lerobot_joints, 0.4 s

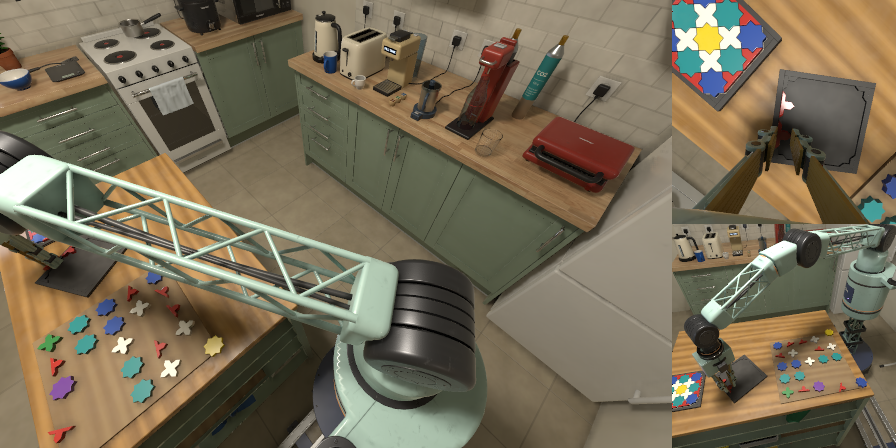R joints -31 77 36 0 68 87, 966 567 55, 0 -1 -100, -83 -56 0, 27. Torso joints 262. Base. Camera 33 160 821, 43 -40 -81, -68 -73 0
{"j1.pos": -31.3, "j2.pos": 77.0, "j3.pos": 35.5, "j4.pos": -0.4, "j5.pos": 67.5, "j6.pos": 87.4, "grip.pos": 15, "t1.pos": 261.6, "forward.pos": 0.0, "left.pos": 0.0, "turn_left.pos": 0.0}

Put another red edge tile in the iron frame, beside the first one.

{"j1.pos": -31.4, "j2.pos": 78.3, "j3.pos": 33.4, "j4.pos": -0.5, "j5.pos": 68.8, "j6.pos": 87.5, "grip.pos": 9, "t1.pos": 261.6, "forward.pos": 0.0, "left.pos": 0.1, "turn_left.pos": 0.0}
